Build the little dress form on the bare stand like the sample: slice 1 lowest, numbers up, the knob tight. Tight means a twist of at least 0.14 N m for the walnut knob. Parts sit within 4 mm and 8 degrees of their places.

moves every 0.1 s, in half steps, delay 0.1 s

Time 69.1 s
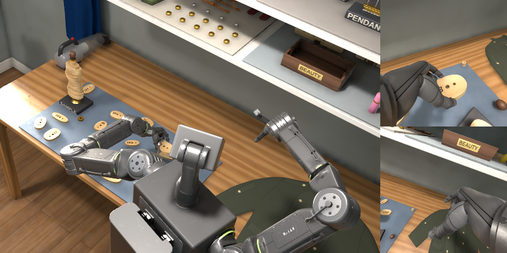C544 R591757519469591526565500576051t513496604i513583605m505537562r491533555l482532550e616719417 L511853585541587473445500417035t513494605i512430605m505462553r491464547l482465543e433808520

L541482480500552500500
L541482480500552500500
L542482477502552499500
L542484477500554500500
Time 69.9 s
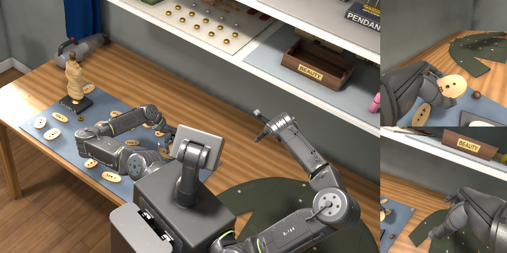C544 R591757519469591526565500576051t513496604i513583605m505537562r491533555l482532550e616719417 L524849578519587455408500461035t513494605i512430605m505462553r491464547l482465543e443804537

L544486472500552500500
L544486472500552500500
L545486471500552500500e562516539
L549486469499552498500e567516539
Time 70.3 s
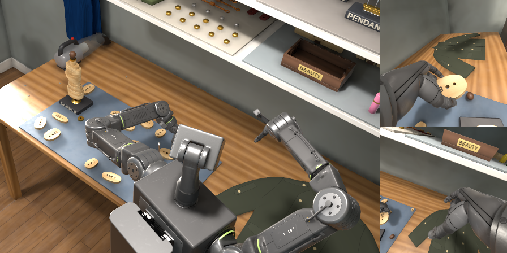C544 R591757519469591526565500576051t513496604i513583605m505537562r491533555l482532550e616719417 L531847574506587451401500488035t513494605i512430605m505462553r491464547l482465543e450800546

L551486468500552500500e568514536
L552486465502552499500e571506539
L553486464502552499500e571486543
L556486460501552497500e574464548
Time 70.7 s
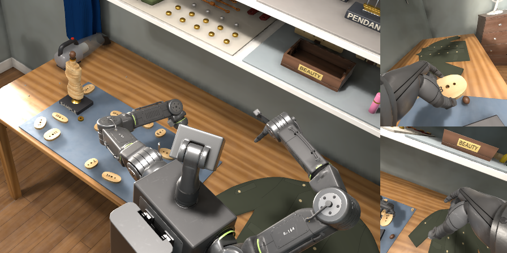C544 R591758519469591526565500576051t513496604i513583605m505537562r491533555l482532550e616719417 L538845570492587451401500516035t513494605i512430605m505462553r491464547l482465543e461802552

L558486459499552498500e581446552
L560482456500550500500e583440548
L572476445500540500500e584444541
L588470431503530501500e584454532
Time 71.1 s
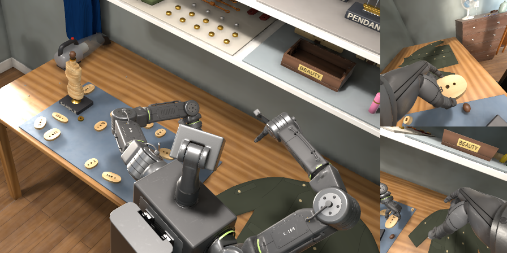C544 R591758519469591526565500576051t513496604i513583605m505537562r491533555l482532550e616719417 L547844564479587455410501543035t513494605i512430605m505462553r491464547l482465543e473796559

L601462417e582462526
L608454409
L605444404500502500500
L600436400
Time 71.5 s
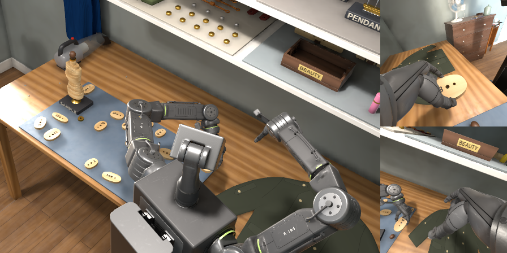C544 R591758519469591526565500576051t513496604i513583605m505537562r491533555l482532550e616719417 L561839553473587459416500555035t513494605i512430605m505462553r491464547l482465543e485790563

L589424396
L578414396e562476505
L562404397
L553400400
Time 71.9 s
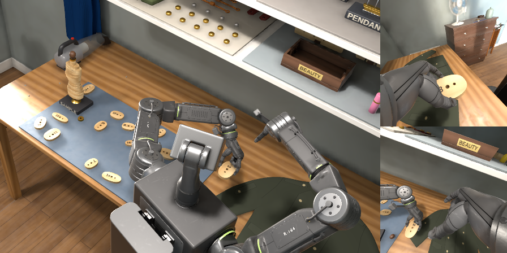C544 R591758519469591526565500576051t513496604i513583605m505537562r491533555l482532550e615719417 L575828538472587459416500555035t513494605i512430605m505462553r491464547l482465543e495788564

L541408409
L534422420
L524452439
L515478457
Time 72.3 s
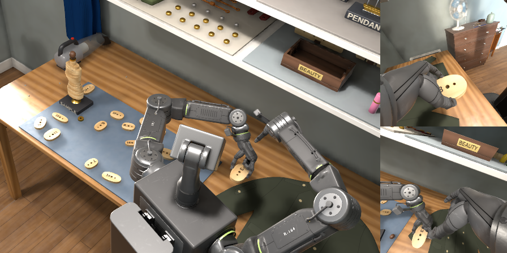C544 R591757519469591526565500576051t513496604i513583605m505537562r491533555l482532550e615719417 L583814524473587459416500555035t513494605i512430605m505462553r491464547l482465543e503783565

L509494475
hold
hold
hold
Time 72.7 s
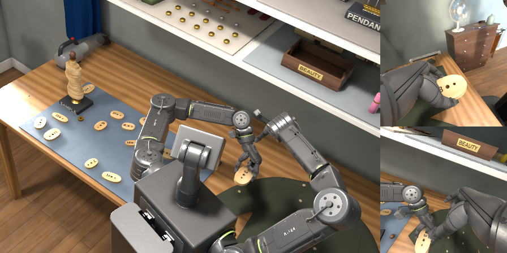C544 R591757519469591526565500576051t513496604i513583605m505537562r491533555l482532550e615719417 L585811518473587459416500555035t513494605i512430605m505462553r491464547l482465543e506782564

hold
B500503502
B500511508
B500522517
B500533527
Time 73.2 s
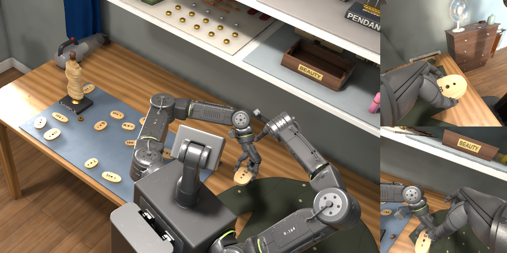C544 R590757520469591526564500576051t513496604i513583605m505537562r491533555l482532550e615719420 L584811519473587458416500554035t513494605i512430605m505462553r491464547l482465543e504782566

B500544535
B499552541
B499558545
L496498497 B499560548
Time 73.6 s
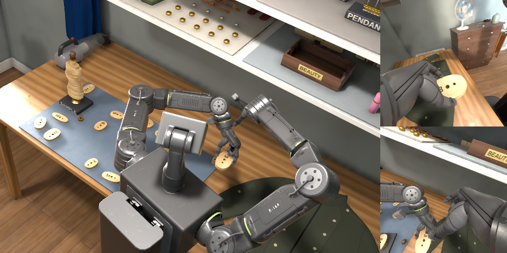C544 R570758540466591523557500582051t513496604i513583605m505537562r491533555l482532550e604719442 L564811539477587456411500546035t513494605i512430605m505462553r491464547l482465543e480782576

B499561549
B498559547
B498554543
B499547537
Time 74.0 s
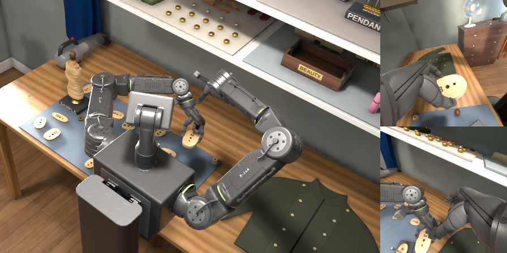C544 R538758565464591518545500589051t513496604i513583605m505537562r491533555l482532550e586719472 L532811563484587453406500533035t513494605i512430605m505462553r491464547l482465543e444782588

B500538531
B500528522
B500516513
hold
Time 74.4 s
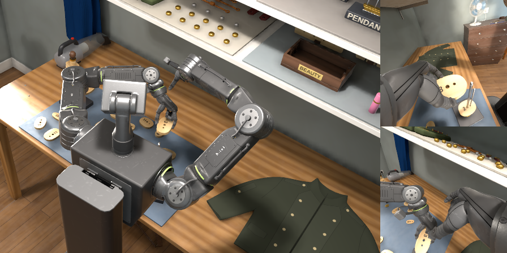C544 R514757579463592515537500593051t513496604i513583605m505537562r491533555l482532550e572719490 L509811576489587452403501524035t513494605i512430605m505462553r491464547l482465543e420782593

hold
hold
hold
hold
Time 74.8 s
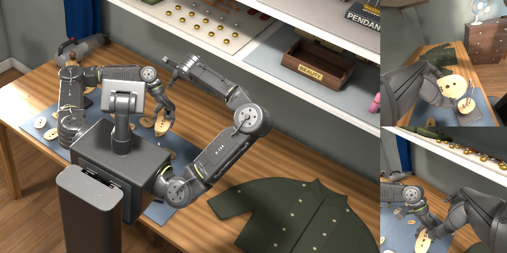C544 R514757579462591515536500593051t513496604i513583605m505537562r491533555l482532550e570719491 L508811576488587452403500523035t513494605i512430605m505462553r491464547l482465543e418782594

hold
hold
hold
hold
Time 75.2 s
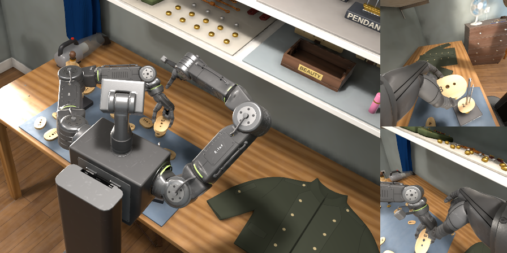C544 R513758579462591514536500593051t513496604i513583605m505537562r491533555l482532550e570719492 L507811577489587452403500523035t513494605i512430605m505462553r491464547l482465543e417782594

hold
L500498488
L499498478
L498498458
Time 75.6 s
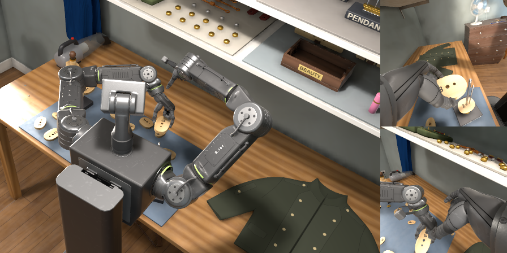C544 R513757579462591515536500593051t513496604i513583605m505537562r491533555l482532550e570719492 L508811577489587452403500523035t513494605i512430605m505462553r491464547l482465543e417782594

L498498442
L497500424498500501500
L498502417
L498510421
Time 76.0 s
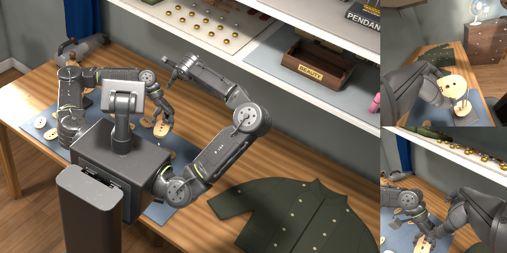C544 R513757579462591515536500593051t513496604i513583605m505537562r491533555l482532550e570719492 L507811569488587452403500523035t513494605i512430605m505462553r491464547l482465543e416782593

L498516435
L498520455
L500520475
L500514488
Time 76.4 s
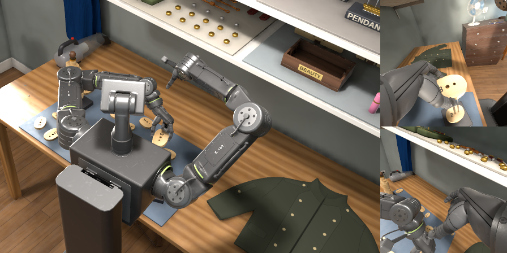C544 R513757579462591515536500593051t513496604i513583605m505537562r491533555l482532550e570719492 L507813559488587451403500523035t513494605i512430605m505462553r491464547l482465543e416783593

hold
hold
hold
hold
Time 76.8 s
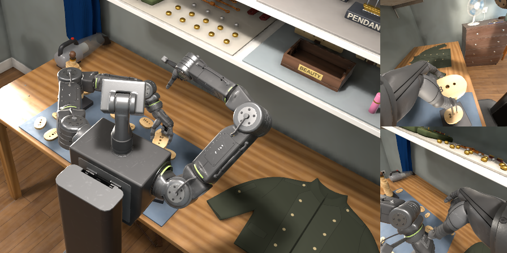C544 R513757579462591515536500593051t513496604i513583605m505537562r491533555l482532550e570719492 L507815558488586451403500523035t513494605i512430605m505462553r491464547l482465543e416784593

L499502498
L497504499500502500500
L497508499
L497510499e500500500
L499512498
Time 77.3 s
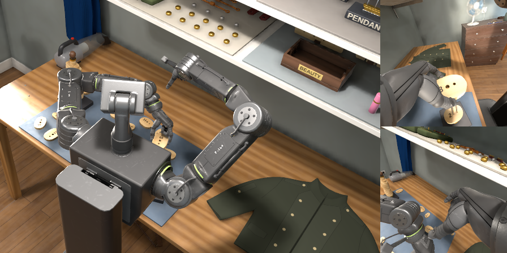C544 R513757579462591515536500593051t513496604i513583605m505537562r491533555l482532550e570719492 L507816558488586451403500524035t513494605i512430605m505462553r491464547l482465543e416784593

L499514498
L501514497
L500514496
L500514496
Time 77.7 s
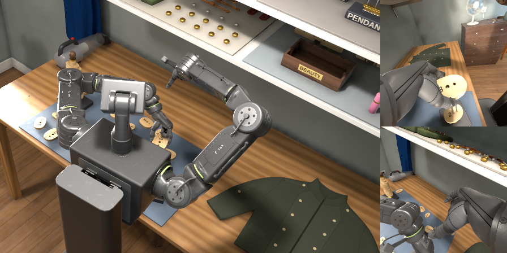C544 R513757579462591515536500593051t513496604i513583605m505537562r491533555l482532550e570719492 L507818558488586451403500524035t513494605i512430605m505462553r491464547l482465543e416785593

L500514496
L501512497
hold
L500498496
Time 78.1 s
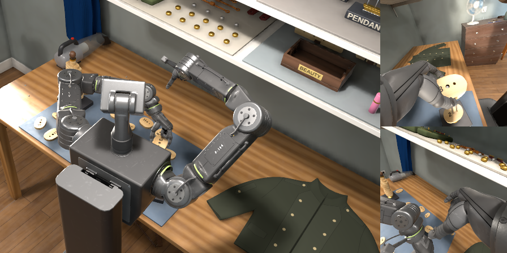C544 R513757579462591515536500593051t513496604i513583605m505537562r491533555l482532550e570719492 L507820558488586451403500524035t515495605i513430605m505462553r491464547l482465543e416785593

hold
hold
hold
hold
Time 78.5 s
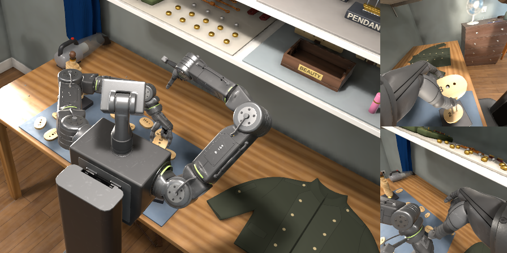C544 R513758579462591514536500593051t513496604i513583605m505537562r491533555l482532550e570719492 L507819558488586451403500524035t514495605i513430605m505462553r491464547l482465543e416785593

hold
L501498497t501478498i502521497r500499500
L501498497498502501500
hold
L501502497497502499500
L501506497
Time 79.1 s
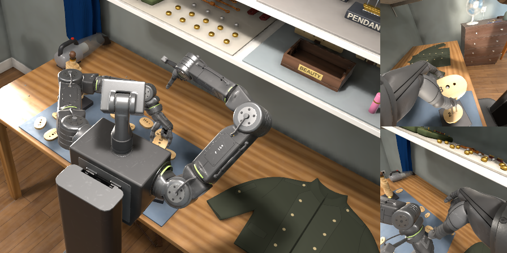C544 R513757579462591515536500593051t513496604i513583605m505537562r491533555l482532550e570719492 L507819558487586451403500525036t514495605i512430605m505462553r491464547l482465543e416785593

L501510497t501476497l500499499
L501512497
hold
L501498497
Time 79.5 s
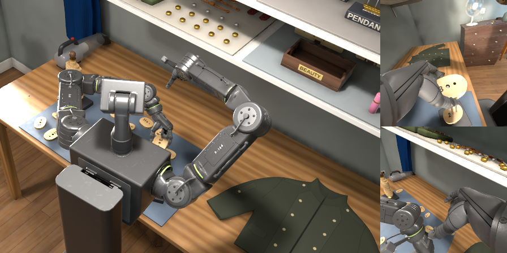C544 R513757579462591515536500593051t513496604i513583605m505537562r491533555l482532550e570719492 L507820558487586450403501525035t515495605i513430605m505462553r491463547l482465543e416786593

Lt498477497i502522496
hold
hold
hold
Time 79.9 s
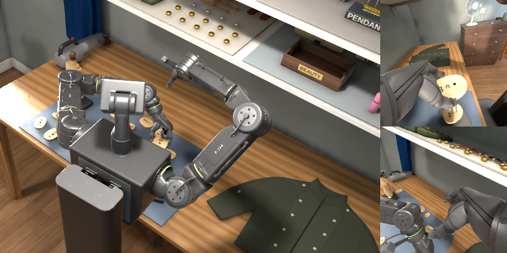C544 R513758579462591514536500593051t513496604i513583605m505537562r491533555l482532550e570719492 L507820558487586450403500525036t513495605i513430605m505462553r491463547l481464542e416786593

hold
L500498496t502478498i501519497
L500496496502498499500t503479498
L500496496504496498500i501518497
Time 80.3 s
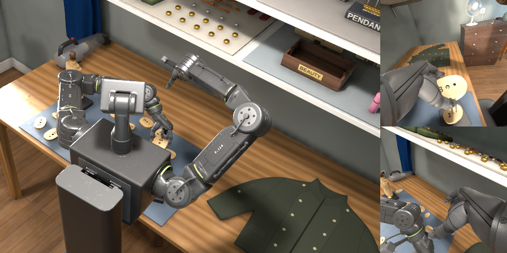C544 R513757579462591515536500593051t513496604i513583605m505537562r491533555l482532550e570719492 L507820558487586450403500525036t512495604i513430605m505462553r491463547l481464542e416786593

L498500496t502480498
L499504498
L499508498i502517498
L501508497t501481499
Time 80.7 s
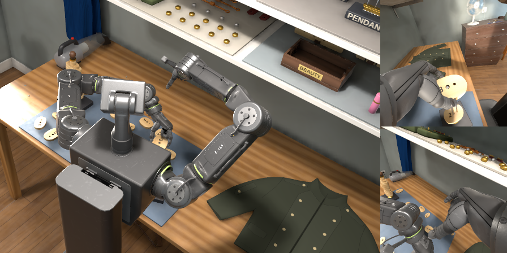C544 R513757579462591515536500593051t513496604i513583605m505537562r491533555l482532550e570719492 L507820558489586451403501524036t514495605i512430605m505462553r491463547l481464542e416786593

hold
Lt500480499
Lt501478498i502519497
Lt501476497i502521496
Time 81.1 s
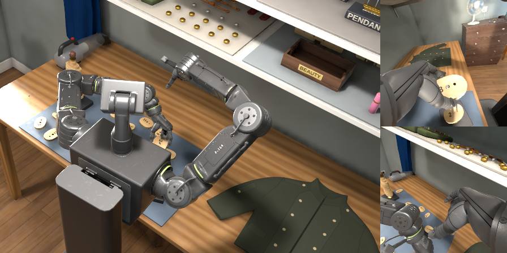C544 R513757579462591515536500593051t513496604i513583605m505537562r491533555l482532550e570719492 L507821558489586451403501524036t514495605i513430605m505462553r491463547l481464542e416786593

Lt501475497i501522496
hold
L501502497
L499512498498500501500t501476497
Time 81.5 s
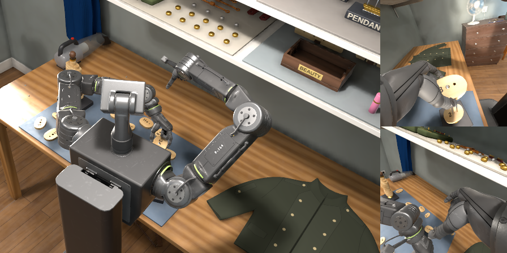C544 R513757579462591515536500593051t513496604i513583605m505537562r491533555l482532550e570719492 L507821558489586451403501524036t514495605i512431605m505462553r491463547l481464542e416786593

L499524498496500502500
L499532498
L501536497t500477497i503520497
L501538497
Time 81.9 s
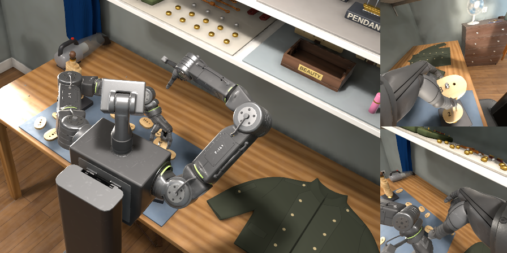C544 R513757579462591515536500593051t513496604i513583605m505537562r491533555l482532550e570719492 L507824558488586450403501524036t514495605i511431605m505462553r491463547l481464542e416788592

L501540497t500479498i503519498
L499546498t500480498i502518498
L499558498
L501574497
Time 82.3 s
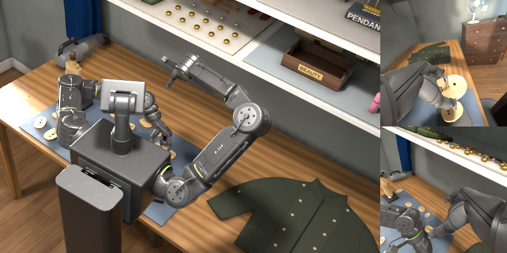C544 R513757579462591515536500593051t513496604i513583605m505537562r491533555l482532550e570719492 L507830558488585449403501524036t513495605i512430605m505462553r491463547l481464542e416791592

L501590497e507536492
L501602497t501479498i502519497e509540491
L499606498
L499606498
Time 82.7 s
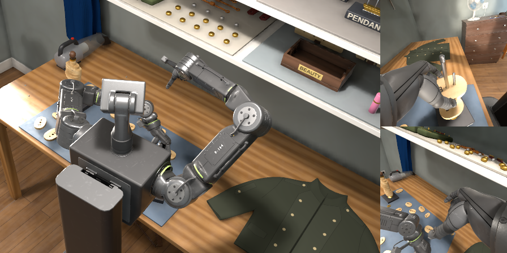C544 R513757579462591515536500593051t513496604i513583605m505537562r491533555l482532550e570719492 L507843558488585449403501524036t513495605i512430605m505462553r491463547l481464542e417797591

L498598496
L498588496
L499576498
L499562498t502480499i502518498
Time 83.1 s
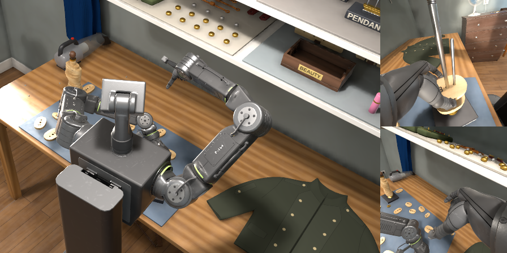C544 R513757579462591515536500593051t513496604i513583605m505537562r491533555l482532550e570719492 L507859558488585449403501524036t513495605i512430605m505462553r491463547l481464542e418804588

L501548497
L499534498
L499524498t501488499i501511499
L499514498t500498500i500502500
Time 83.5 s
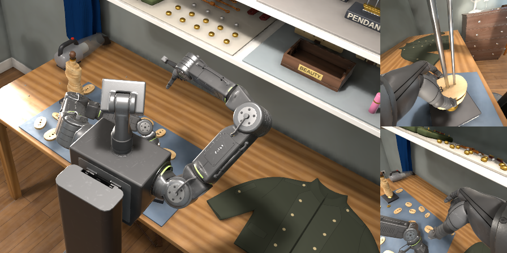C544 R513757579462591515536500593051t513496604i513583605m505537562r491533555l482532550e570719492 L507867558488585449403501524036t513495605i513430605m505462553r491463547l481464542e419808587

Lt500501500i500499500
L501502497t500502500i500499500
Lt500502500i500499500
Lt500502500i500498500
